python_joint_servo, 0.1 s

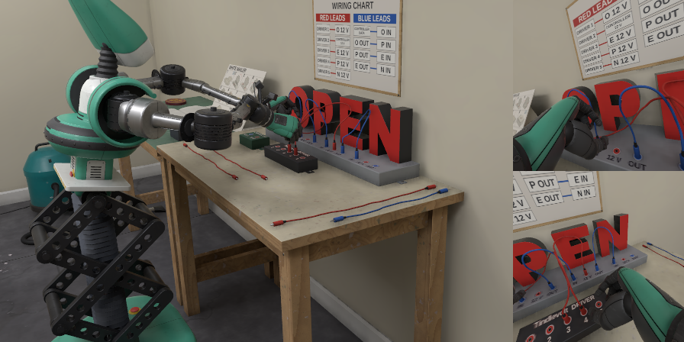R joints 93 63 -86 118 34 -59 127, 617 -178 124, 46 53 -71, 75 -66 0, 11, tips 15 28 124, 15 66 125, 7 43 74, -10 40 66, -22 40 59. L joints 105 10 -108 75 18 -74 130, 740 -1 136, 69 -11 -71, -65 -54 -54, 11, tips 15 -29 124, 15 -65 125, 7 -44 74, -10 -40 66, -22 -39 59. Torso joints 177. Base. Camera -256 -1699 578, 41 86 -31, 89 -45 -6
right.servo_j([1.624, 1.105, -1.505, 2.053, 0.601, -1.022, 2.214])
right.gripper.move(0.011)
right.move_thumb(0.015, 0.028, 0.124)
right.move_index(0.015, 0.066, 0.125)
right.move_middle(0.007, 0.043, 0.074)
right.move_ring(-0.010, 0.040, 0.066)
right.move_little(-0.022, 0.040, 0.059)
left.servo_j([1.839, 0.180, -1.879, 1.305, 0.320, -1.290, 2.265])
left.gripper.move(0.011)
left.move_thumb(0.015, -0.029, 0.124)
left.move_index(0.015, -0.065, 0.125)
left.move_middle(0.007, -0.044, 0.074)
left.move_ring(-0.010, -0.040, 0.066)
left.move_little(-0.022, -0.039, 0.059)
torso.move(0.177)
base.move(0.000, 0.000, 0.000)

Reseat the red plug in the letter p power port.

right.gripper.move(0.012)
right.move_index(0.015, 0.066, 0.126)
right.move_little(-0.021, 0.040, 0.059)
left.servo_j([1.874, 0.180, -1.952, 1.318, 0.282, -1.230, 2.212])
left.gripper.move(0.010)
left.move_little(-0.021, -0.039, 0.059)
